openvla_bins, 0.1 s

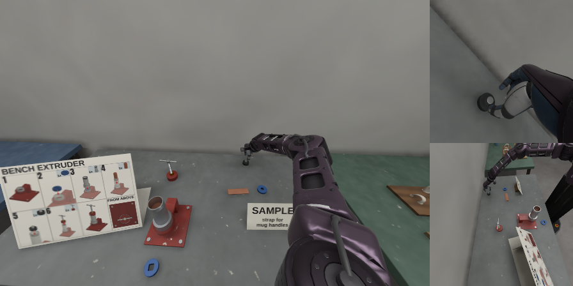R 185 79 829, 0 81 59, -10 -59 80, 22, tips 13 16 105, 13 65 106, 5 36 62, -8 34 55, -18 33 50. Base. Camera 615, 0 -80 -59

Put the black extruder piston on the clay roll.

128 133 132 128 128 128 53 128 128 128 128 126 128 128 128 128 128 128 128 128 128 128 128 128 128
